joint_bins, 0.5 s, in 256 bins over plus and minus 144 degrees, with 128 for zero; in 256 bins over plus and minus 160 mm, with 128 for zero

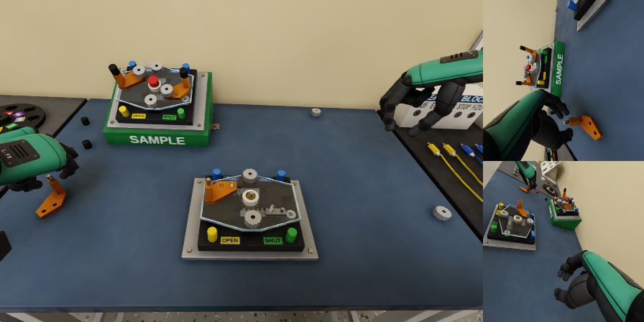R joints 141 99 -107 109 110 -79 -28, 431 -403 153, 0 1 -100, 76 65 1, 20, tips 15 29 125, 23 65 125, 7 64 125, -10 40 66, -21 39 59. L joints 53 66 -42 129 43 -63 -6, 536 212 52, 48 34 -81, -61 79 -3, 25, tips 15 -27 124, 23 -66 125, 6 -67 125, -10 -40 66, -22 -39 59. Torso joints 181. Base. Head -16 32. Camera 176 -24 379, 69 -23 -69, -26 -96 6

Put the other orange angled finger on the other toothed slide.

128 128 128 128 128 128 128 54 128 128 128 128 128 128 128 128 128 128 128 128 128 128 128 126 128 127 128 126 130 129 23 128 125 128 128 134 128 128 133 128 128 128 128 128 128 128 128 128 128 128 128 128
